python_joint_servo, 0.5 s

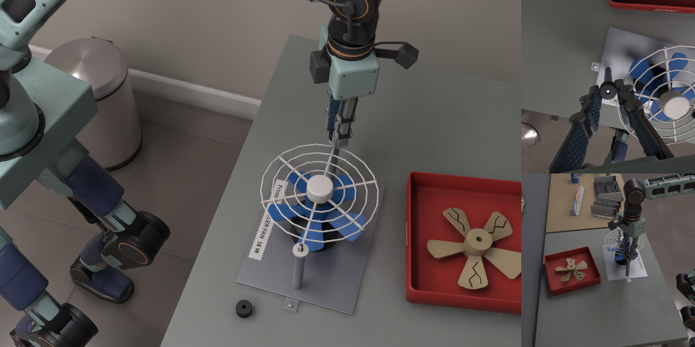R joints -41 39 -34 65 21 82 148, 573 218 149, 0 0 -100, 67 -74 0, 24. Torso joints 257. Base. Camera 822 -453 1018, -29 50 -82, 86 51 0
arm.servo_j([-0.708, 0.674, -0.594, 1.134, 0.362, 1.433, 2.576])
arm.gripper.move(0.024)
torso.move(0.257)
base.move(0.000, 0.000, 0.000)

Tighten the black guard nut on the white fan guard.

arm.servo_j([-0.721, 0.683, -0.622, 1.126, 0.380, 1.442, 2.722])
arm.gripper.move(0.035)
